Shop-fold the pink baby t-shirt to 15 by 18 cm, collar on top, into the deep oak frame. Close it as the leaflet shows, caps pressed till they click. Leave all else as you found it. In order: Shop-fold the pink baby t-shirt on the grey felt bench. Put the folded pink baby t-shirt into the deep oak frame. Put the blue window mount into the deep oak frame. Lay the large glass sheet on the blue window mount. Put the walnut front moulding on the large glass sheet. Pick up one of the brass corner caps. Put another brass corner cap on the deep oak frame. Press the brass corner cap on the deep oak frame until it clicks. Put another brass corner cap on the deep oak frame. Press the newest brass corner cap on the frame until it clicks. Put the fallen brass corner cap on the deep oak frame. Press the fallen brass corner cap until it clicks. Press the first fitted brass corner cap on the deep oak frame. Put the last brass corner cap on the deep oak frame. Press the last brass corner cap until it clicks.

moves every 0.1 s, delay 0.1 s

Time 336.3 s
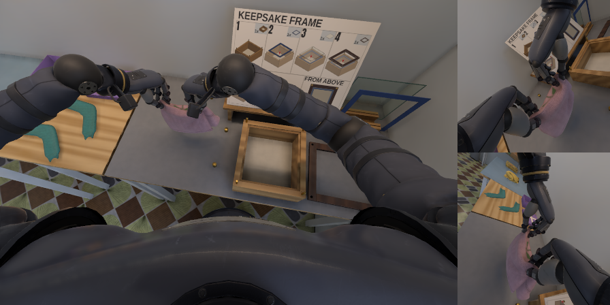C567 R478612334493600505422491562002t516542625i522559627m504559626r487551621l473552609e573597302 L451612339506600507438509422003t515462624i521443627m504443626r487451622l473450609e371572266 E500566

hold
hold
hold
R500500500
hold
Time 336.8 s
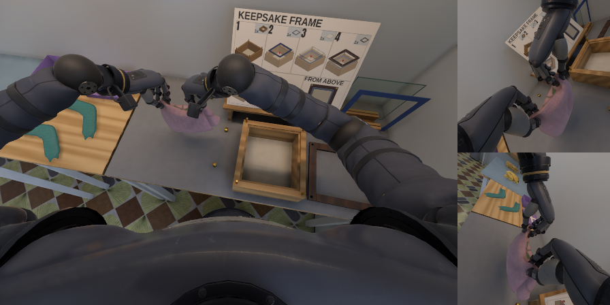C566 R478612334493600505422491563002t516542625i522559627m504559626r487551621l473552609e573598302 L451612339506600507438509422003t515462624i521443627m504443626r487451622l473450609e371572266 E500566

hold
hold
hold
hold
hold
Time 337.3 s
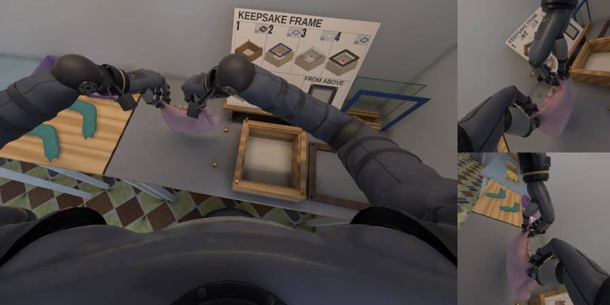C566 R478612334493600505422491563002t516542625i522559627m504559626r487551621l473552609e573598302 L451612339506600507438509422003t515462624i521443627m504443626r487451622l473450609e371572266 E500566

hold
hold
hold
R500501504 L498501503
R499502508500501500500 L497502508500501501500
R498502510 L496502511
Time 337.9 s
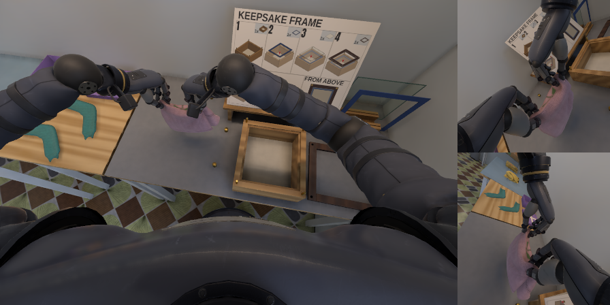C566 R478612334493600505422491562002t516542625i522559627m504559626r487551621l473552609e573597302 L450612339506600507438509422003t515462624i521443627m504443626r487451622l473450609e371572266 E500566

R497503512 L496502511500500500500
R497503513 L496503512
R497503513 L496503513
R497503514 L496503513
R497503515501499500500 L496503514
